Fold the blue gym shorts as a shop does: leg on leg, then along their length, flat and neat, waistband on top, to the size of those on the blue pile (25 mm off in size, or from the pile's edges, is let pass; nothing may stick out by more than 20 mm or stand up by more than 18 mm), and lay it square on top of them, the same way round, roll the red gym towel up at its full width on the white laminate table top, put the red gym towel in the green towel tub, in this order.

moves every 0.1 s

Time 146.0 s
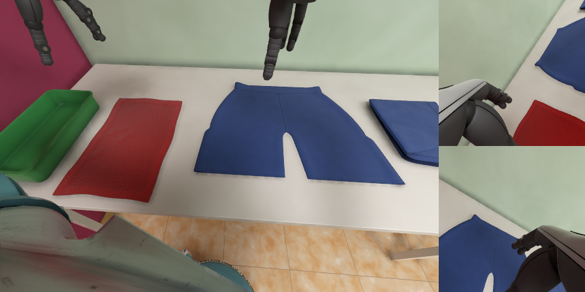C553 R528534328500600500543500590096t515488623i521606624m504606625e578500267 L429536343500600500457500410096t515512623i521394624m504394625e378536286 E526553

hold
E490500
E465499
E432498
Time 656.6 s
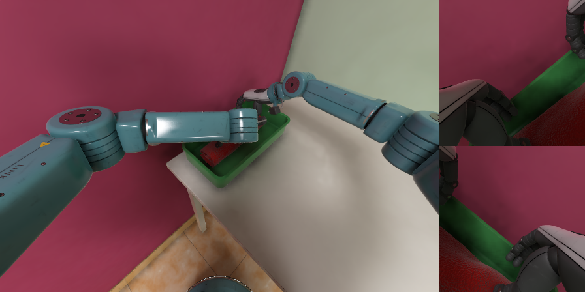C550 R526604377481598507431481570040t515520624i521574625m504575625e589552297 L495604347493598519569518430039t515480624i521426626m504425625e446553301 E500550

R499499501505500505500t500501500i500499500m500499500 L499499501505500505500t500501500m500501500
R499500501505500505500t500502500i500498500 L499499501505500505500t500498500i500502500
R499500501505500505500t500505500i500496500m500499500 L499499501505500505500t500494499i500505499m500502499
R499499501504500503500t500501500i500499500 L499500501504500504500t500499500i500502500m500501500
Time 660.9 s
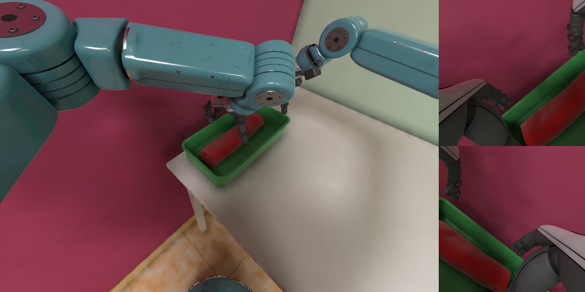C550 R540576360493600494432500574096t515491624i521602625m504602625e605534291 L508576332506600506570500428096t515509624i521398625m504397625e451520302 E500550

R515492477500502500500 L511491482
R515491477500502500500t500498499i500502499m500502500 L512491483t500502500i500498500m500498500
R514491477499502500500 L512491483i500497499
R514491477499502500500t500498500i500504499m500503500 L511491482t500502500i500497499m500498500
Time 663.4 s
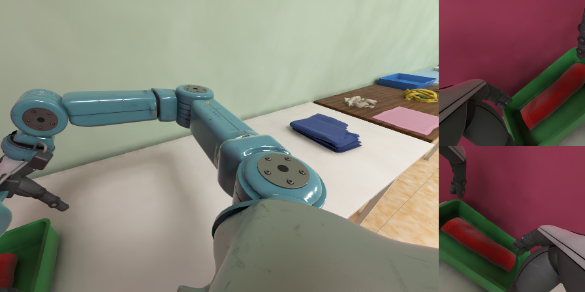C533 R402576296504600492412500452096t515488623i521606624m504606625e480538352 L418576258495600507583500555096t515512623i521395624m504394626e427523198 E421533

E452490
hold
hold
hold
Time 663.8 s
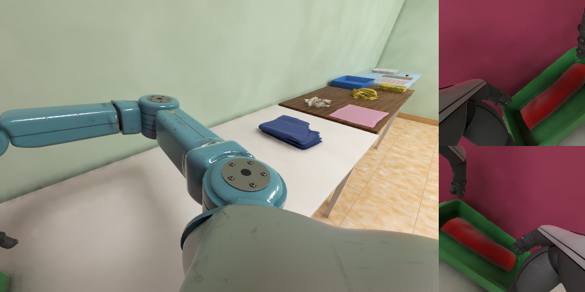C532 R394576284505600493418500442096t515488623i521606624m504606625e465538348 L415576247495600507576500565096t515512623i521395624m504394626e431523189 E414532

hold
hold
hold
hold
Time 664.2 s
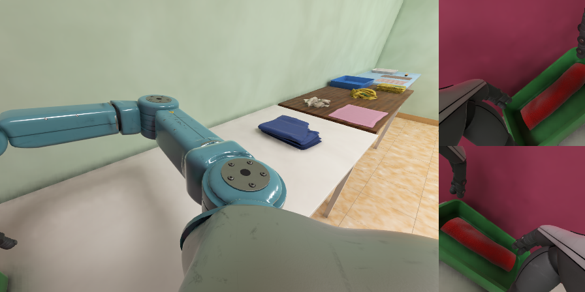C532 R394576284505600493419500442096t515488623i521606624m504606625e465538348 L415576247495600507576500565096t515512623i521395624m504394626e431523189 E414532

hold
hold
hold
hold
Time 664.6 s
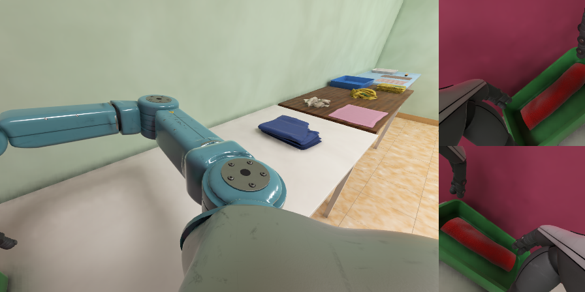C532 R394576284505600493419500442096t515488623i521606624m504606625e465538348 L415576247495600507576500565096t515512623i521395624m504394626e431523189 E414532

done
